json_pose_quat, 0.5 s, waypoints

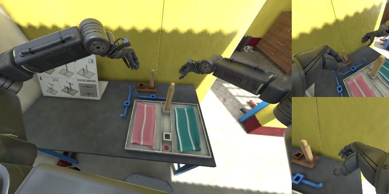R 688 -92 188, 1 48 -88, 100 -1 1, 45, tips 13 11 105, 18 68 105, 3 68 105, -10 68 103, -23 70 92. L 523 131 326, 1 -43 -90, -100 -2 0, 0, tips 13 -37 105, 18 -45 106, 4 -42 105, -11 -42 102, -23 -44 92. Base. Camera 131 15 609, 63 12 -77, 19 -98 0
{"right": {"position": [0.688, -0.092, 0.188], "rotation": [0.171, -0.687, -0.684, -0.176], "gripper": 0.045, "thumb": [0.013, 0.011, 0.105], "index": [0.018, 0.068, 0.105], "middle": [0.003, 0.068, 0.105], "ring": [-0.010, 0.068, 0.103], "little": [-0.023, 0.070, 0.092]}, "left": {"position": [0.523, 0.131, 0.326], "rotation": [0.152, 0.697, -0.683, 0.158], "gripper": 0.000, "thumb": [0.013, -0.037, 0.105], "index": [0.018, -0.045, 0.106], "middle": [0.004, -0.042, 0.105], "ring": [-0.011, -0.042, 0.102], "little": [-0.023, -0.044, 0.092]}, "base": [0.000, 0.000, 0.000]}

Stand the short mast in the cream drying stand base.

{"right": {"position": [0.698, -0.090, 0.190], "rotation": [0.148, -0.695, -0.686, -0.156], "ring": [-0.010, 0.069, 0.103], "little": [-0.023, 0.071, 0.092]}, "left": {"rotation": [0.152, 0.698, -0.682, 0.157], "thumb": [0.013, -0.042, 0.103], "index": [0.018, -0.042, 0.105], "middle": [0.004, -0.040, 0.105]}}
